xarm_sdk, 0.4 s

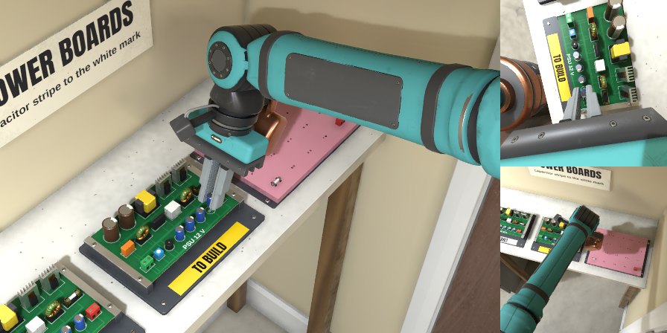R 718 71 40, -5 33 -94, 99 15 0, 11. Camera 173 539 873, 48 -48 -73, -68 -73 3
arm.set_servo_cartesian([718.2, 70.8, 39.9, -179.8, -19.2, 98.8])
arm.set_gripper_position(85)

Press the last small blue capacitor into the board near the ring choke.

arm.set_servo_cartesian([718.1, 72.6, 29.7, -179.9, -19.3, 98.0])
arm.set_gripper_position(0)
